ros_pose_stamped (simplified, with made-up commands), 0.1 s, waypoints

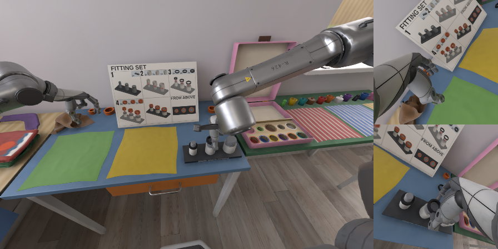R 480 -160 841, 0 0 -100, 98 -18 0, 24, tips 15 22 123, 17 77 124, 7 47 75, -11 44 66. L 652 342 883, 0 0 -100, -87 50 0, 67, tips 12 -10 134, 26 -93 136, 7 -93 135, -11 -44 71. Base. Head -8 42. Camera 138 -11 1250, 73 -10 -67, -14 -99 0
right_pose: {position: {x: 0.4803, y: -0.1601, z: 0.8412}, orientation: {x: -0.768, y: -0.641, z: -0.001, w: 0.001}}
right_gripper: {position: 0.0244}
right_thumb: {thumb_x: 0.0149, thumb_y: 0.0217, thumb_z: 0.1227}
right_index: {index_x: 0.0171, index_y: 0.0773, index_z: 0.1238}
right_middle: {middle_x: 0.0067, middle_y: 0.0473, middle_z: 0.0749}
right_ring: {ring_x: -0.0109, ring_y: 0.0438, ring_z: 0.0665}
left_pose: {position: {x: 0.6517, y: 0.3415, z: 0.8827}, orientation: {x: 0.500, y: -0.866, z: 0.001, w: 0.001}}
left_gripper: {position: 0.0668}
left_thumb: {thumb_x: 0.0119, thumb_y: -0.0097, thumb_z: 0.1339}
left_index: {index_x: 0.0256, index_y: -0.0928, index_z: 0.1358}
left_middle: {middle_x: 0.0067, middle_y: -0.0927, middle_z: 0.1351}
left_ring: {ring_x: -0.0111, ring_y: -0.0436, ring_z: 0.0708}
base: {forward: 0.0000, left: 0.0000, turn_left: 0.000}
head: {pan: -0.139, tilt: 0.731}

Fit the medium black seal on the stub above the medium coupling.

right_pose: {position: {x: 0.4804, y: -0.1600, z: 0.8362}, orientation: {x: -0.768, y: -0.641, z: -0.001, w: 0.001}}
right_gripper: {position: 0.0240}
right_thumb: {thumb_x: 0.0152, thumb_y: 0.0223, thumb_z: 0.1227}
right_index: {index_x: 0.0171, index_y: 0.0766, index_z: 0.1238}
right_middle: {middle_x: 0.0067, middle_y: 0.0473, middle_z: 0.0750}
right_ring: {ring_x: -0.0109, ring_y: 0.0438, ring_z: 0.0666}
left_pose: {position: {x: 0.6516, y: 0.3414, z: 0.8831}, orientation: {x: 0.498, y: -0.867, z: 0.000, w: 0.002}}
left_thumb: {thumb_x: 0.0113, thumb_y: -0.0095, thumb_z: 0.1339}
left_index: {index_x: 0.0256, index_y: -0.0930, index_z: 0.1358}
left_middle: {middle_x: 0.0066, middle_y: -0.0928, middle_z: 0.1352}
left_ring: {ring_x: -0.0112, ring_y: -0.0443, ring_z: 0.0701}
base: {forward: 0.0004, left: 0.0000, turn_left: 0.001}
head: {pan: -0.136, tilt: 0.730}
